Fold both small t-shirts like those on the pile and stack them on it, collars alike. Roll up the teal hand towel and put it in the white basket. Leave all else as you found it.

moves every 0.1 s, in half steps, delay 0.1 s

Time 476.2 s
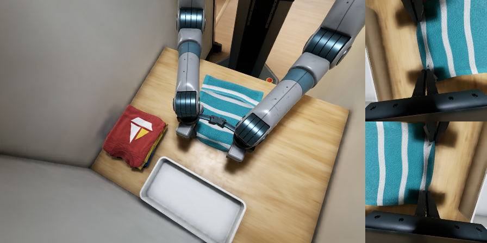C569 R486696305499599489455490411003e491636397 L524696285490599493545511588005e591629350

R515476527469500517500 L516476528468500515500
R515478527468500518500 L515476530468500515500
R515480527468500518500e523524591 L516480528466500517500
R512484524468500518500e522520588 L515482527469500517500
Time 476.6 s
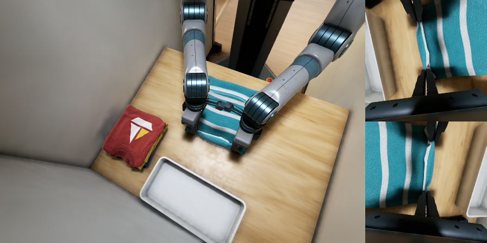C569 R487693308491597475456474414003e493641411 L526692289483596479544526586005e601636362

R511488521469500517500 L513488523469500517500
R508496516470500515500 L509494517473500515500
R505504509473500515500 L506504512475500513500
R502514507475500513500 L505514507475500513500
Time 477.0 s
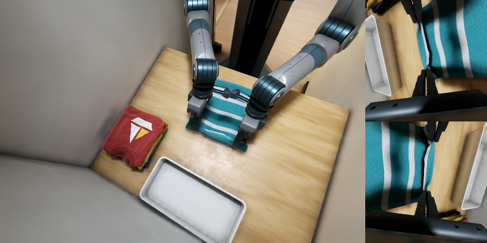C569 R489691312482589458459455421003e496643424 L528690293475589462541545579005e610641373

R502520504476500512500 L503524505476500512500
R501524506479500511500 L502528504479500511500
R502526507480500510500 L503530505480500510500
R502522504484500508500 L503526505484500508500
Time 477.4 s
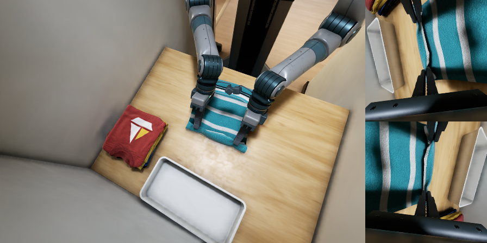C569 R490694312477582448462443427003e497644432 L528693294469582452537557573005e615643380

R502518504488500506500 L502520504488500506500
R502510501
hold
L502502501
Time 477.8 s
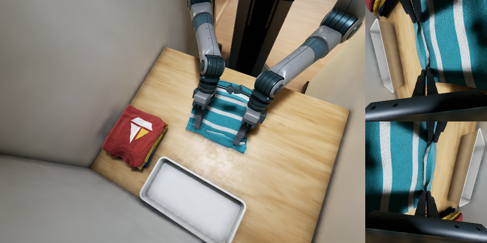C569 R490696313475578442464437431003e499645436 L529696294466577446535563569005e618644384

R500500503499500502500 L502500501
hold
hold
hold
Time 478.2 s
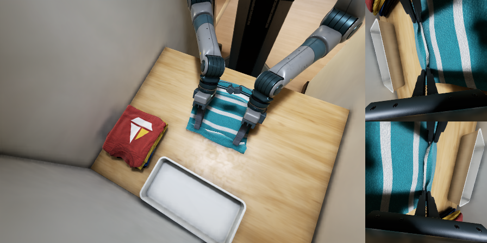C569 R490697313474577441465436432003e499645437 L529697294466577445535564568005e618644384

R502492504 L502492504
R502488507 L504488508
R504482511 L507482511
R506482515 L507482513
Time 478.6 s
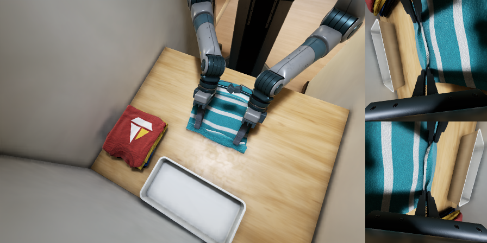C569 R490697313474577441465436432003e499645437 L529697295466577446535564568005e618644385

R508488516 L509488515
R508498516 L508498516
R506506512 L507506513
R504512511500500500510 L505512509
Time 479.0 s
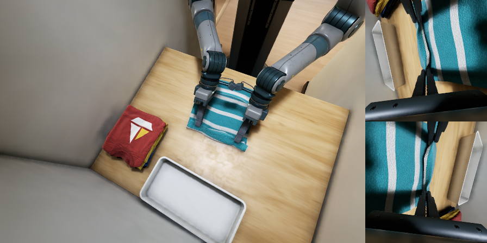C569 R491695315474577441465436432003e499645439 L530695297466577446535564568005e619644386

R502510507500500500504 L503510505
R502506504 L500506503500500500508
R500500500 L499500502
R500496497499500502511 L498496499500500500506
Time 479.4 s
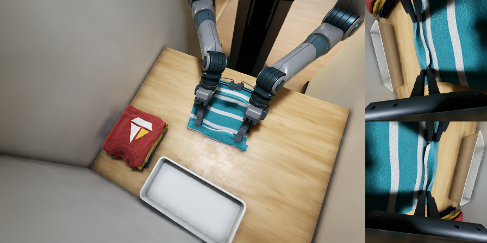C569 R492697316474577442465436432005e500645440 L530697298466577445535564568013e620644387

R500494497 L497494498
R500492497500500500500 L498492499
R502490501501500498500 L502490501
R503486505504500498500 L503486505503500500500
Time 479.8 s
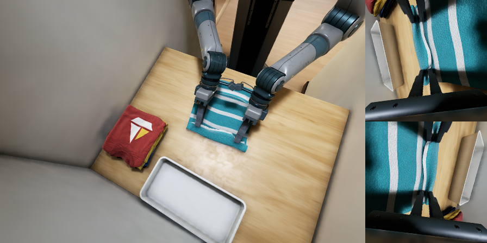C569 R491696316474577441465436432016e500645440 L530696297466577446535564568016e620644387

R504482511508500496500 L505482509508500496500
R506478515512500494504 L507478513512500494505
R506476515517500491500 L507476513517500491500
R504478511521500489503 L507478511521500489505
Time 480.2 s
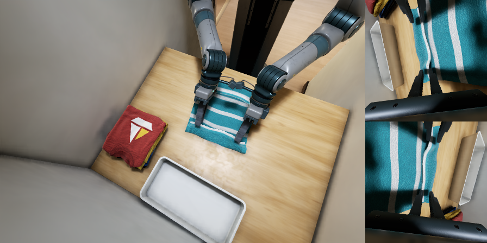C569 R492694317475580445464439429020e499645439 L531693298468579449536561571021e620644386

R499482504525500487500 L505482504527500485500
R494486498531500483503 L502488494531500483503
R488492493535500482500 L501492486535500482500e441482426
R483494489540500478500 L500494480539500480500e431474416
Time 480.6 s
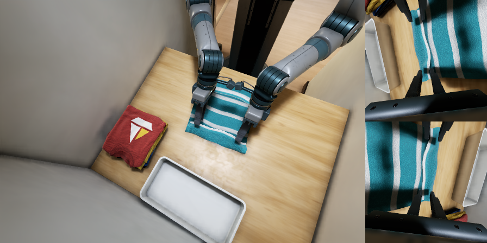C569 R492691317481588456460452422026e498644432 L531691298474588460540548578026e616643379

R480494487543500478500 L500494477542500479500e426468406
R480492487543500478504 L498492476543500478504e424460402
R480492487542500479500 L500492474542500479500
R480492487538500481500 L500492477538500481500
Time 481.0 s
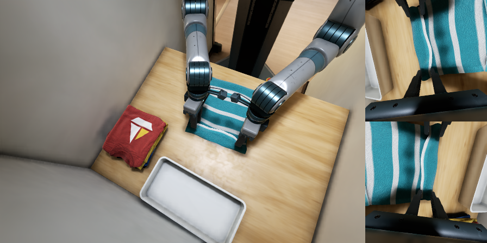C569 R489691315492597476456475414030e494642417 L531691295484597480544525586030e606639367

R483494489530500485500 L502494481530500485500
R488496493521500489500 L501494488523500487500
R494496498513500493500 L501494493513500493500
hold
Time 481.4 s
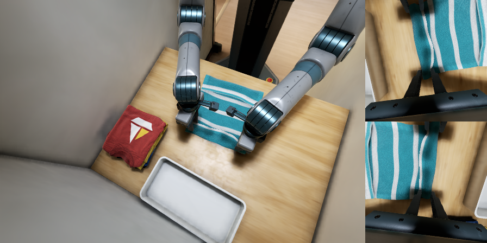C569 R486690313500600492454493411030e490638404 L531690291492600496546507589030e597633355

R500496500
L502498501
hold
hold
hold
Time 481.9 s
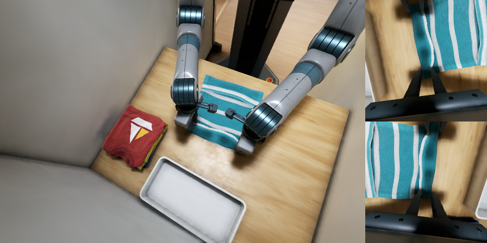C569 R486690313501600494454495411030e490637401 L531690291493600498546505589030e596631353

R498502499504500498500 L500502497505500497500
R497506495509500495500 L498508493509500495500
R493514487517500491500 L494514485517500491500
R489520481524500488500 L493520479524500488500
R489524479525500487500 L493522479525500487500
